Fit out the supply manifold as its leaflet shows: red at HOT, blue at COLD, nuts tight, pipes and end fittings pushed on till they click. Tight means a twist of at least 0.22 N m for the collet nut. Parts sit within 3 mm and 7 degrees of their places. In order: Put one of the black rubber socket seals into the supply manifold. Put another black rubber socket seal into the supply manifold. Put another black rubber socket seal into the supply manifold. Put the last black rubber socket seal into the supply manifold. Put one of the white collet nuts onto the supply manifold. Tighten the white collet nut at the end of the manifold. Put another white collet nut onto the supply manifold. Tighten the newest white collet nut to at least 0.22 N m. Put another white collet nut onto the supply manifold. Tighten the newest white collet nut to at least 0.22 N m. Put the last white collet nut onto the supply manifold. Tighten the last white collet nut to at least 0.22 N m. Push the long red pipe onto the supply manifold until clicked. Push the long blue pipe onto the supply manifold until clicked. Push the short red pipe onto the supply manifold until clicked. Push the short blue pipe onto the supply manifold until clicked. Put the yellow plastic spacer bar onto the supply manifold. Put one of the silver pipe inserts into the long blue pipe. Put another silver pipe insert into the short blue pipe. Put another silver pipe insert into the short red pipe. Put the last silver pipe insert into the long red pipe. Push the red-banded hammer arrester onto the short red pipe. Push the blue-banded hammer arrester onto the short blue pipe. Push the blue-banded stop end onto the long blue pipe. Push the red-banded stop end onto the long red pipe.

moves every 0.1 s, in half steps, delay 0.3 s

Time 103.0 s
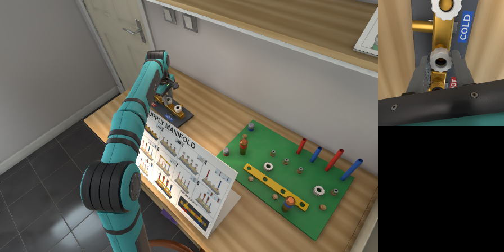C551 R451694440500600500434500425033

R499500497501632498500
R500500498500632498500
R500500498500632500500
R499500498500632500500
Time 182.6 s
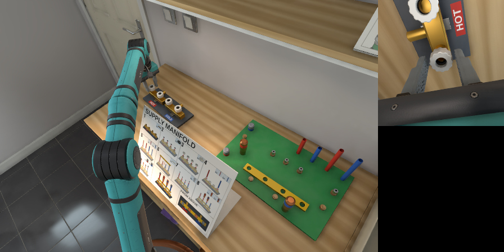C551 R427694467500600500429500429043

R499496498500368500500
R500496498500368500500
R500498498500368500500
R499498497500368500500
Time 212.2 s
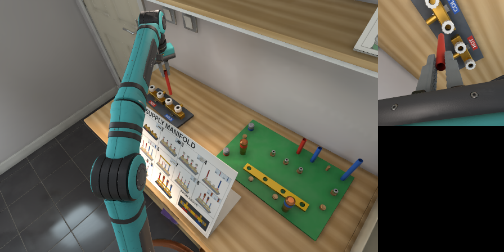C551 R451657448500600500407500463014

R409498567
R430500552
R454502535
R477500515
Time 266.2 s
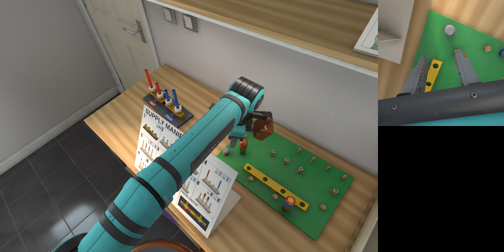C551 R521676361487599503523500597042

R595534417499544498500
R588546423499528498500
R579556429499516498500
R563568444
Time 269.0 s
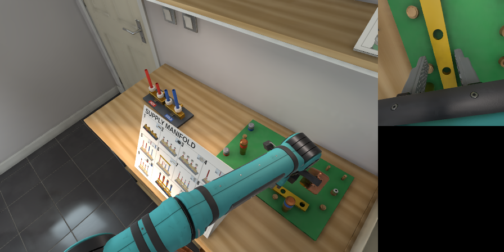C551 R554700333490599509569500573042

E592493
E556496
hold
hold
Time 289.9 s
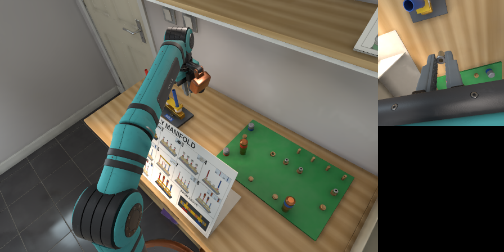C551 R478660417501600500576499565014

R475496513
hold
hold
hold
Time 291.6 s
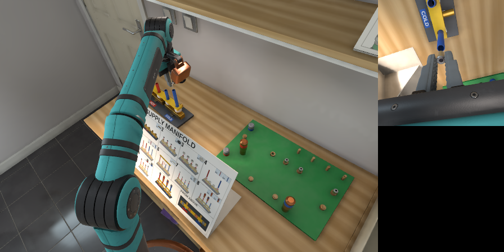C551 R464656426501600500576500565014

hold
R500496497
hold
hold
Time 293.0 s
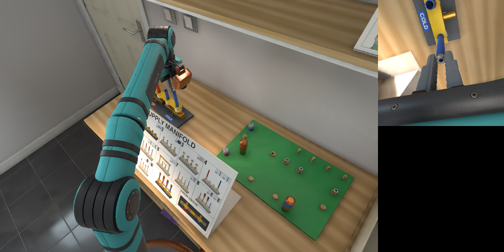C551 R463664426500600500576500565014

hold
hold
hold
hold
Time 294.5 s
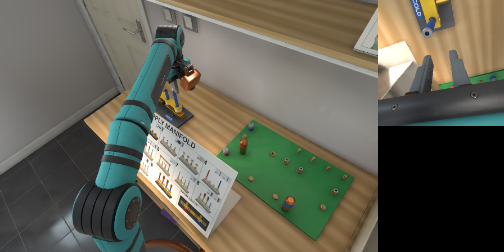C551 R474661419500600500576500565027

R607526423
R609528424498502499500
R609528424
R609526424
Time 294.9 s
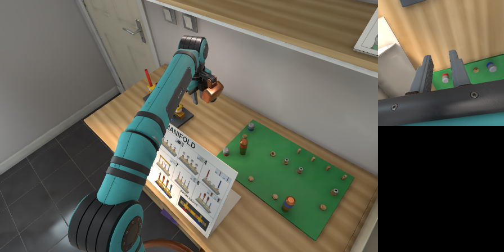C551 R493666406499600500576500565027

R608526424501502498500
R607526425
R608528423
R606528424498502499500
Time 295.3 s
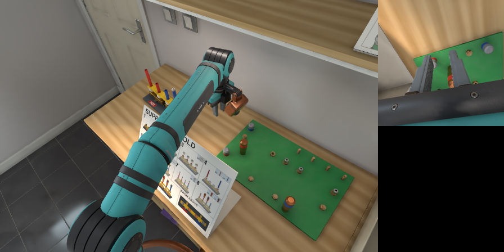C551 R512671393499600500577501564027

R608528423
R608528425
R610528425500502497500
R609528426
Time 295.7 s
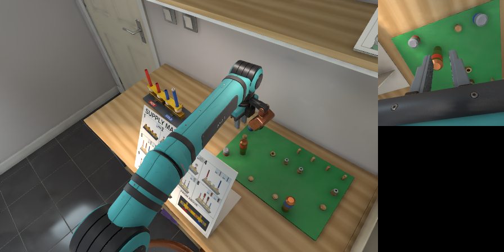C551 R531676380499600501577500563027

R607528425
R607528424
R606532426
R604536427
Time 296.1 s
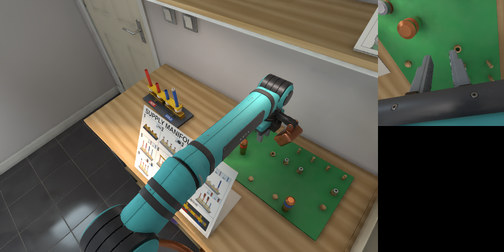C551 R551682367499600500578500563027

R595546435
R583550444
R557548461
R533538478
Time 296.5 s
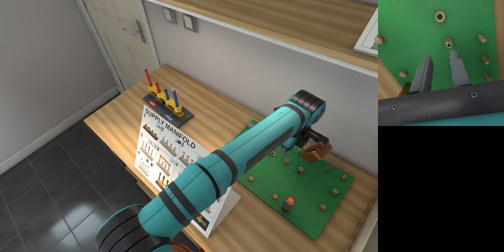C551 R569688354499600501578500562027

R510522490
hold
hold
hold
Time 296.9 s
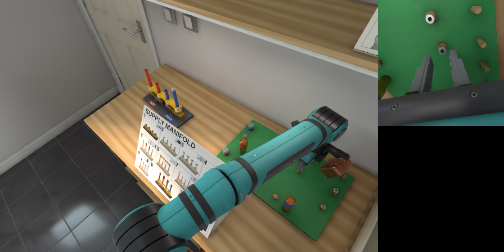C551 R581696346499600500578500562027

hold
hold
R499496502
R498496503
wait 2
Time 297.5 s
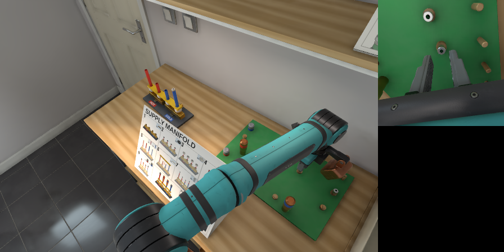C551 R582698345500600500578500562027

hold
R498512499
R498524499
R498534499
R497530500
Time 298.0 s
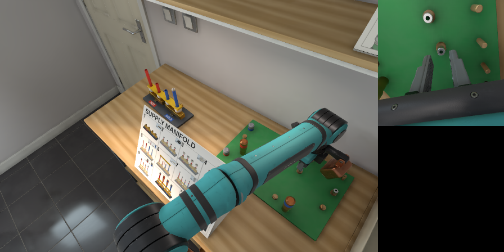C551 R582698346500600500578500562027

R497522500
R497514500
hold
R498500499
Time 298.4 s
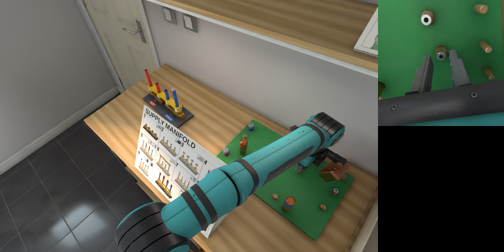C551 R582703346500600500578500562027

hold
R498498499500500500493
hold
hold
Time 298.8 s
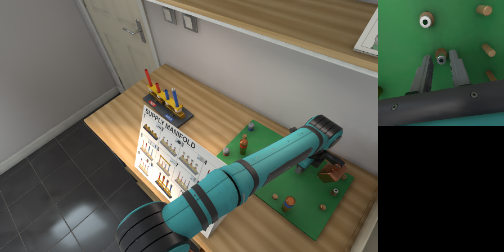C551 R582705346500600500578500562027

hold
R498496499500500500488
hold
hold
hold
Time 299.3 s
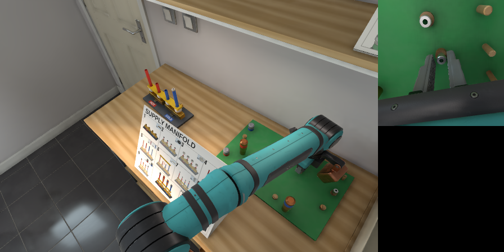C551 R582705346500600500578500562020

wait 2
R497476500
R497458500
R491450508500502500500
R481462518
R458470540500506500500
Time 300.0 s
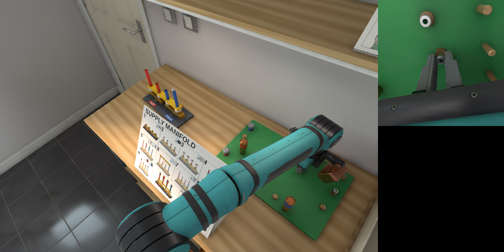C551 R582704346500600500578500562013

R436472562500512500500
R418468580500518500500
R410468588500522500500
R408466590502524501500
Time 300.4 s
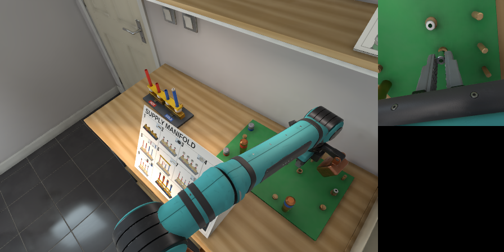C551 R579697349500600500579500561013

R407468590502526501500
R408468589502526501500
R408468591500526500500
R409468591502526501500
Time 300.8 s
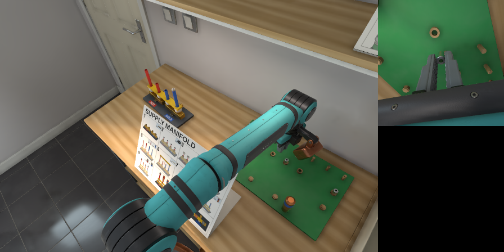C551 R564692364500600500586500551013

R408468591502524501500
R407468590501520503500
R407466591501516503500
R409468591
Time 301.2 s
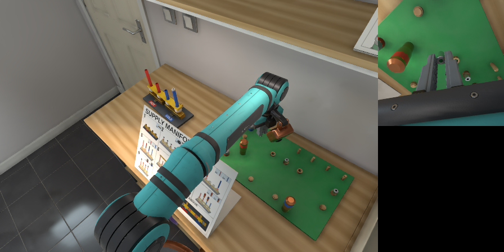C551 R546686382501600500594499534013

R408468590
R406468589500502500500
R406468589
R403468584
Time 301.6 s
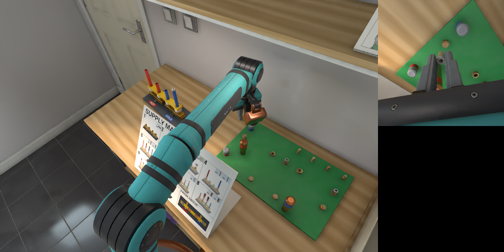C551 R532681396500600500597500526013

R401468580
R395470572
R391472569
R387472562
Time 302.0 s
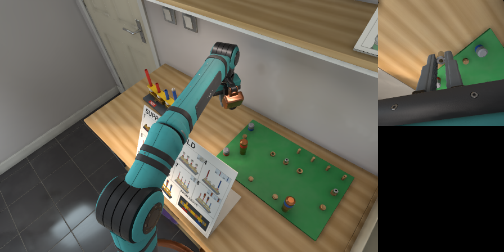C551 R515676412501600499597500525013

R385474555
R380476548
R376478540
R373480535
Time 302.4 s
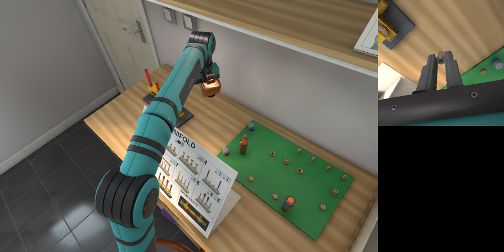C551 R496671425501600499597499525013

R374482532
R381486529
R392490526
R419498518
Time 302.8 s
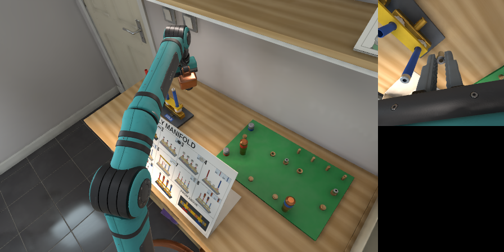C551 R474668434501600499597499525013

R446502511
R474504504
hold
hold
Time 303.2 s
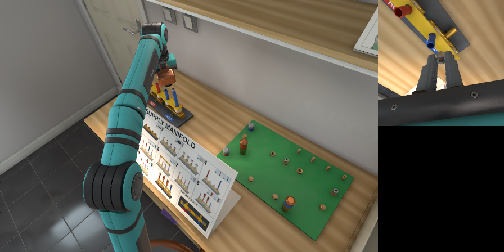C551 R453666439501600500597499525013

hold
R499496498
hold
R499496496
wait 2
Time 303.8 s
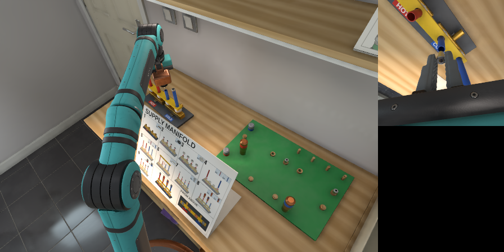C551 R451667440500600500597500525013

R501510496
R501520496
R501520496
hold
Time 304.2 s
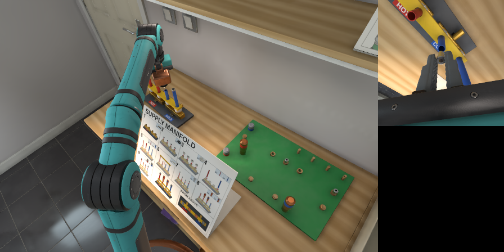C551 R451667440500600500597500525013

hold
hold
R501498498
R501500498
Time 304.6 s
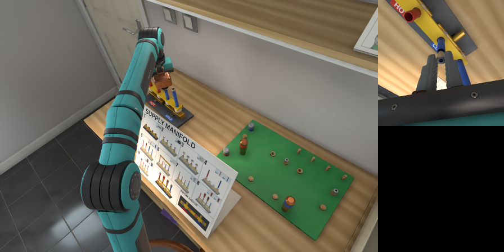C551 R451670439500600500597500525013

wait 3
R499502498
R499510498
R499522498
R499526498
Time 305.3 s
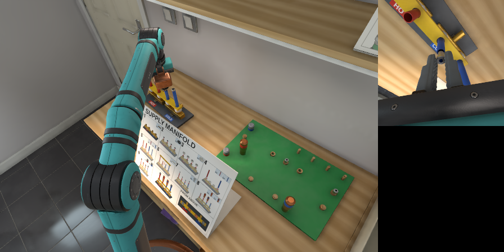C551 R451671440500600500597500525013

R501520498
hold
hold
R499496496
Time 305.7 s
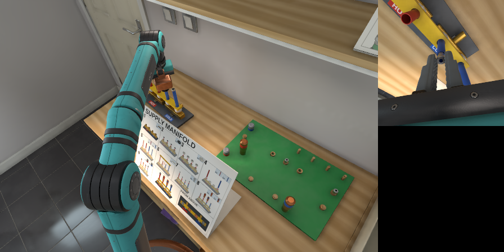C551 R451674440500600500597500525013

hold
hold
hold
R501496498502500501513
hold
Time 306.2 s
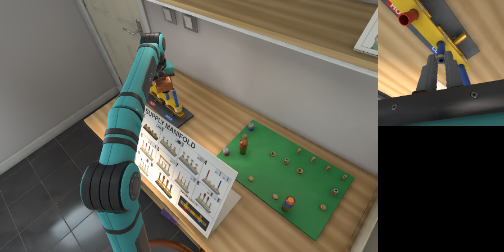C551 R451676440500600500597500525013

hold
hold
hold
hold
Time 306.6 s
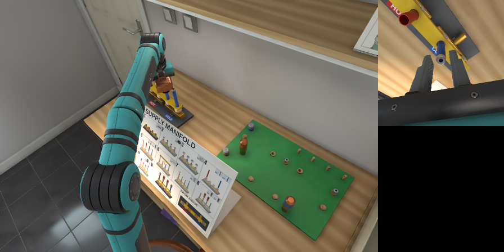C551 R451675440500600500597500525026

R501474496
R505454495
R524444494
R550456490
R586482487
R611504479
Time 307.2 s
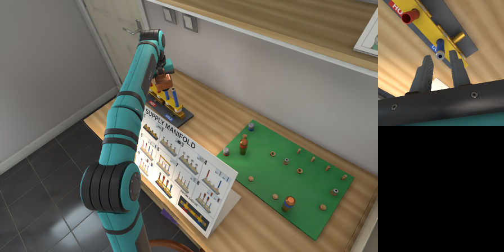C551 R452671440500600501597500525026

R623520466
R622524451
R616524435
R612522426501502498500
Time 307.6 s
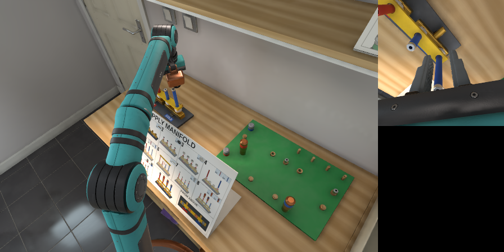C551 R467669437500600500597500525026

R608520419
R607520414
R605520413498502500500
R603520410
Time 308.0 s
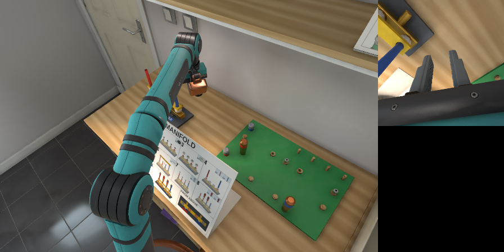C551 R488673427499600501597500525026

R601520410
R601518407
R601518407500502498500
R602518410
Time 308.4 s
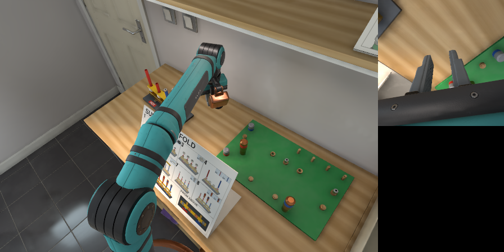C551 R507678412499600500597501524026

R602518409
R602520409
R602520409
R602520409
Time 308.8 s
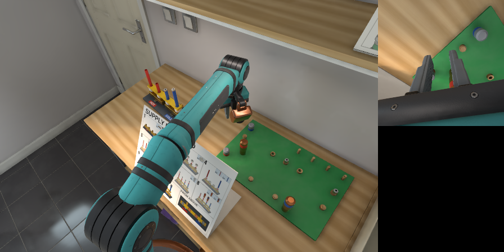C551 R525681396499600501597500523026

R604520409
R602520409
R601522411
R601526413
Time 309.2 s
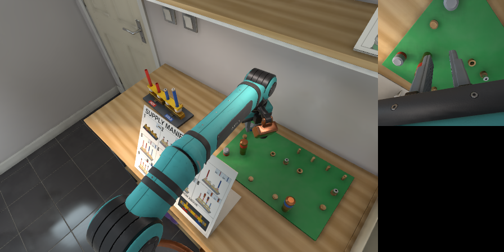C551 R543685380499600501597500523026

R594534417
R583540427
R558540448
R536534469
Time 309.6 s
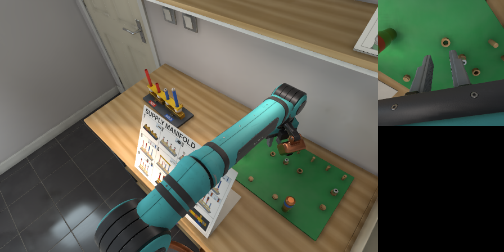C551 R561690365499600501597500523026

R513520487
hold
hold
hold
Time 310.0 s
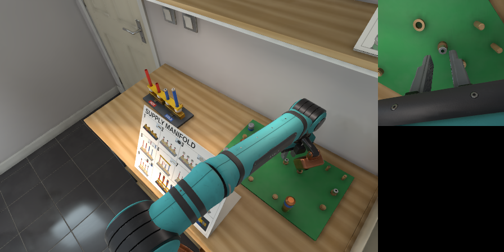C551 R571698356499600501597500523026

hold
hold
hold
R498500500
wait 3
